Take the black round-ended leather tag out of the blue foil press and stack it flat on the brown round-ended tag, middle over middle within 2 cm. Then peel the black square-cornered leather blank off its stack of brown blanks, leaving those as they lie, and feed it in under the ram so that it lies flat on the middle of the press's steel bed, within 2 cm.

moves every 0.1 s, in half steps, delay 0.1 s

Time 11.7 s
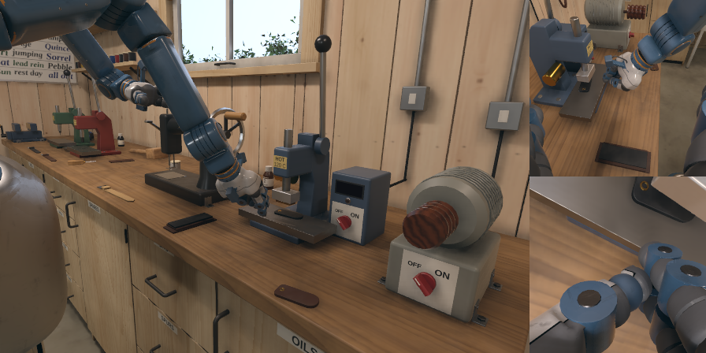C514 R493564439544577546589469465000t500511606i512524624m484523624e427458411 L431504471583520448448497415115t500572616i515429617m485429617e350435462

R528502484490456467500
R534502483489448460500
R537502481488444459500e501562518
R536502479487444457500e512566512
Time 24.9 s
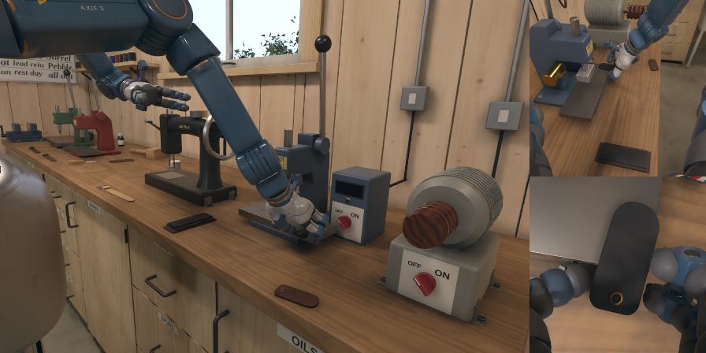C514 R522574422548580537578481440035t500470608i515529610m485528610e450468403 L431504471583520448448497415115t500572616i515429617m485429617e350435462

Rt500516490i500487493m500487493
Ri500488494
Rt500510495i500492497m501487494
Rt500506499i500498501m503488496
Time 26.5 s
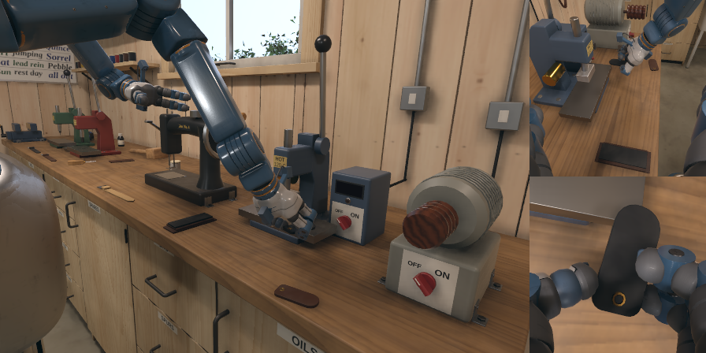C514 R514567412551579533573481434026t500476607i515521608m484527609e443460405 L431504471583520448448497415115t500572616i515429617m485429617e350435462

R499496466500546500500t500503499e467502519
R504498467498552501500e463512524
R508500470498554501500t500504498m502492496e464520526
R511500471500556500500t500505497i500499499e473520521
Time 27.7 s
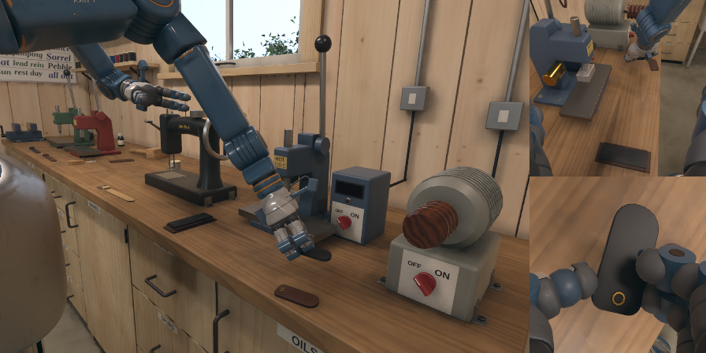C514 R518569392549582470472482406026t500475607i515521608m485527610e447462403 L431504471583520448448497415115t500572616i515429617m485429617e350435462

R500500496t500503499
hold
hold
hold
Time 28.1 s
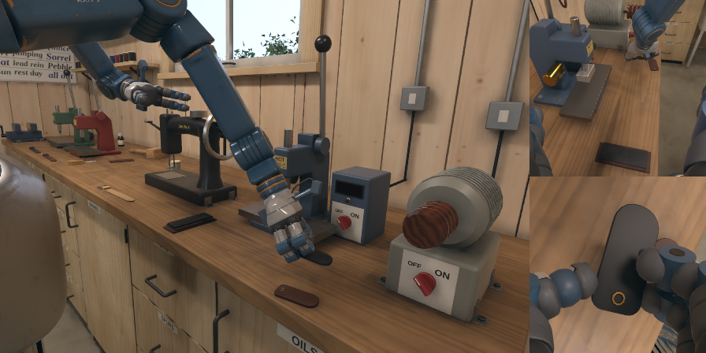C514 R518570392548581467466482408026t500475608i515521608m485526610e448462403 L431504471583520448448497415115t500572616i515429617m485429617e350435462

R496502493
R491506484m501494497e503500498
R483514471
R475520461501500502500
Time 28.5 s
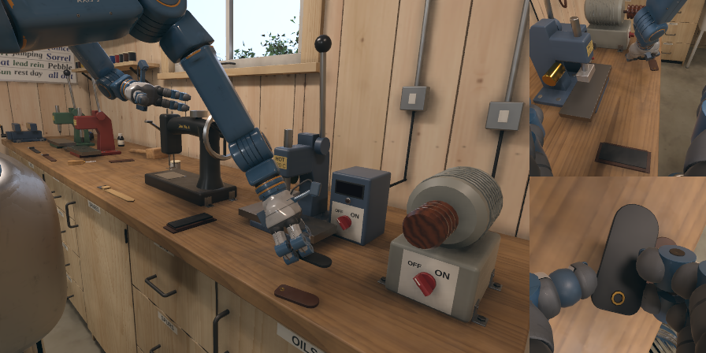C514 R517571389548581467467482408026t500475608i515521608m485526610e447463403 L431504471583520448448497415115t500572616i515429617m485429617e350435462

R472524456
R473524458
R479524468498500501500
R487524482
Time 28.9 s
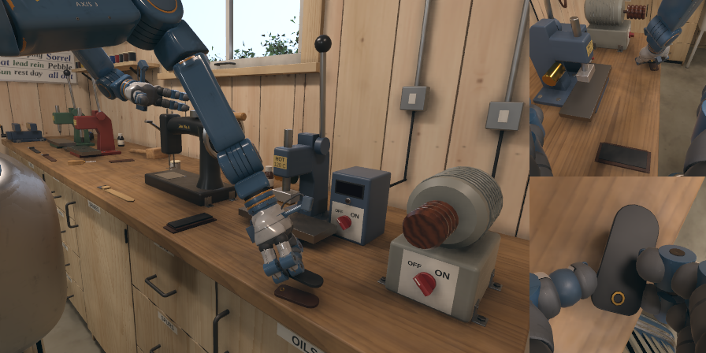C514 R511576380547582467467482407026t500475608i515521608m484526610e444467407 L431504471583520448448497415115t500572616i515429617m485429617e350435462

R495522491
R498518497t500503499m501495498
R499512498t500501500m500498500
Rt500499500i500501500m500501500
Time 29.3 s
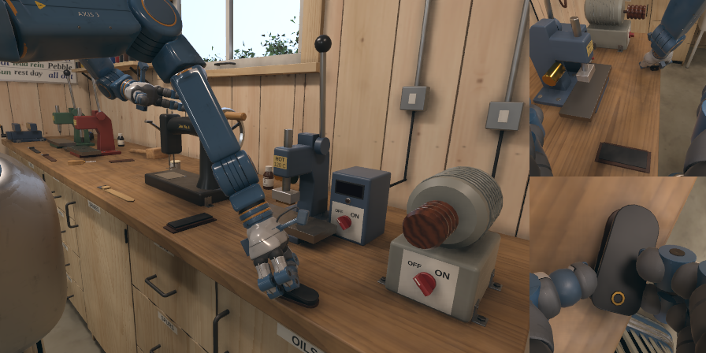C514 R510581379547582466467481408026t500475608i515521608m484526610e444471408 L431504471583520448448497415115t500572616i515429617m485429617e350435462

R500500500t500499500i500502500m500501500
R500500500t500498499i500503500m500502499
Rt500497499i500503500m500502499
Rt500494499i500508500m501506499
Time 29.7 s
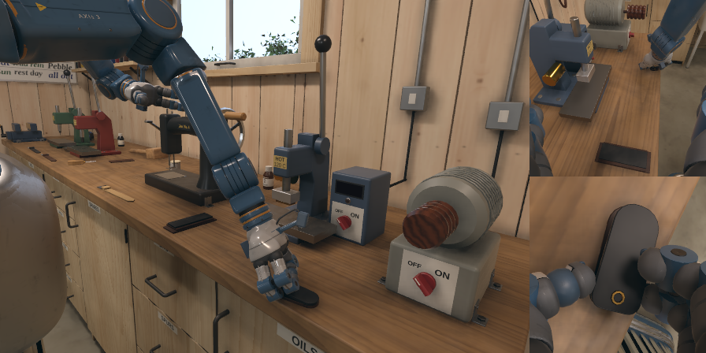C514 R510581379547582467467481408030t500473608i515523608m484528610e444472408 L431504471583520448448497415115t500572616i515429617m485429617e350435462

Rt500493500i500509501m501506500
Rm501503500
Rm500501500
R500496500 L494498501
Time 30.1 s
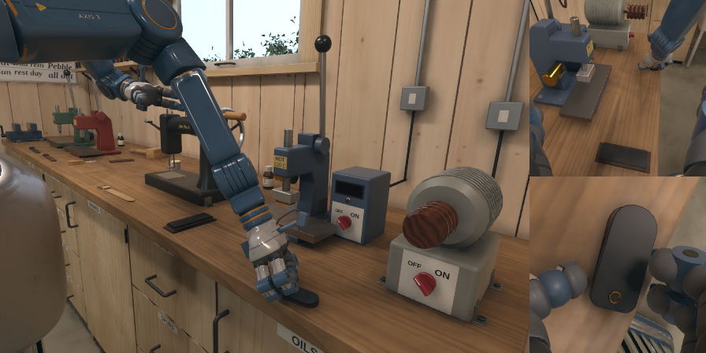C514 R510581379547582467467481408042t500467607i515531609m485533609e444472408 L431504471583520448448497415115t500572616i515429617m485429617e350435462

R500490500t500499501 L486496504
R497478502500496500500 L470492508
R492466507498490501500 L451486515
R484462516496478505500t500501500i500499500m500499500 L437482518
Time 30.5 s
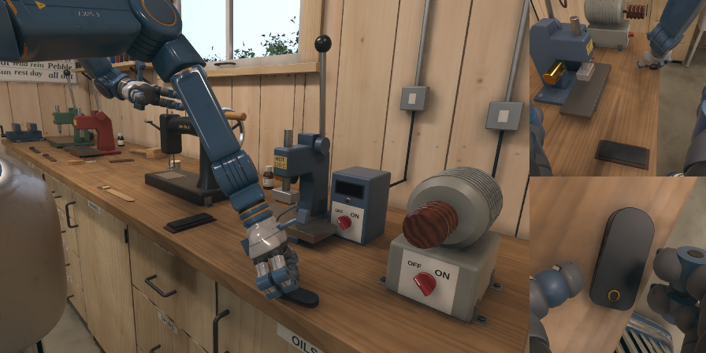C514 R510578379547582468469481407044t500466608i515532609m485533609e442468408 L427503473583520448448497415115t500572616i515429617m485429617e347433462

R472468528492462509500t500503498i500497499m500497499 L430480520
R462474538487446514500t500501499i500499500m500499500 L433480520
R456480544482436517500t500503499i500498500m500498500 L441484518
R452484549481432518500t500500501i500501501m500500501 L457488513
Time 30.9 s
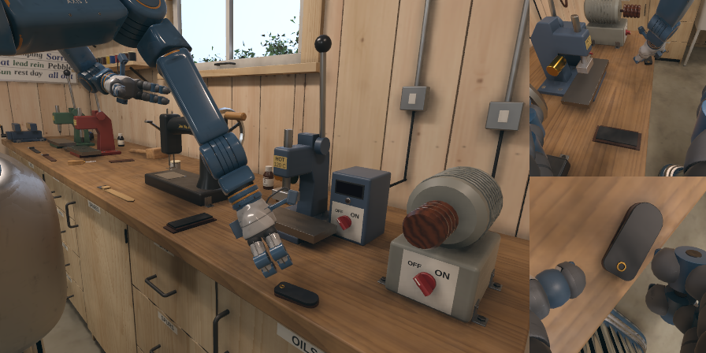C514 R504571386549584477502473404041t500467607i515531609m485532609e432462411 L412499477583520449448497415115t500572616i515429617m485429617e340430460

R451484551482430517500i500501500e438488517 L475492508
R451486551482428517500 L486494504
R453486550482428517500
R454490548481430516500
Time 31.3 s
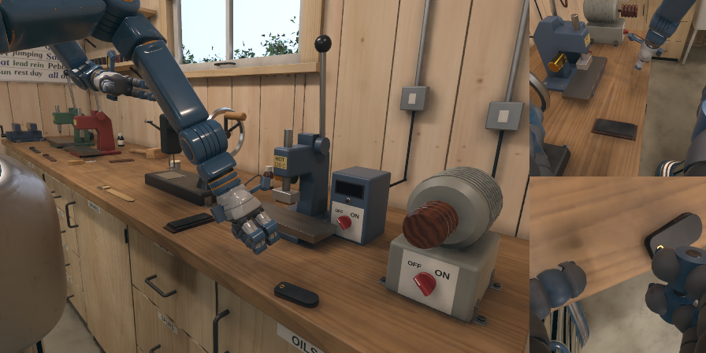C514 R493568397546588491554464424041t500467608i515531609m485532610e418460415 L407497479583520448448497415115t500572616i515429617m485429617e338430459

R455492547480430514500
R457494546482428513500
R459494545481428511500
R460498542480428509500
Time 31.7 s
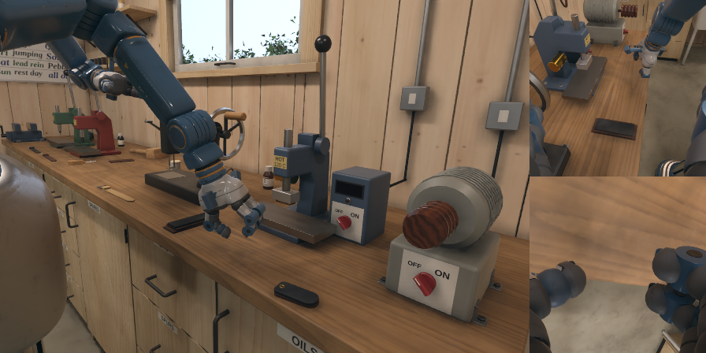C514 R483566407539592501588463470042t500467608i515531609m485532610e408461417 L407497479583520448448497415115t500572616i515429617m485429617e338430459

R460498542482428508500
R460500542482428508500
R461500544482428508500
R462500543482428508500
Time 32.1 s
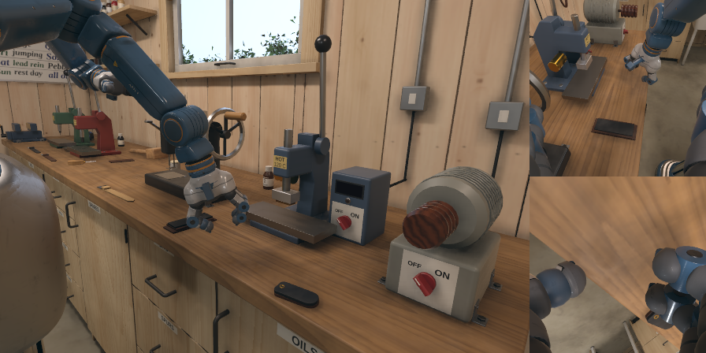C514 R475566417531595507591469526042t500467608i515531609m485532610e401461417 L407497479583520448448497415115t500572616i515429617m485429617e338430459

R461500541483428507500e478504501
R460502542483428507500e478506501
R460502542485426506500e482504501
R460504542485426506500
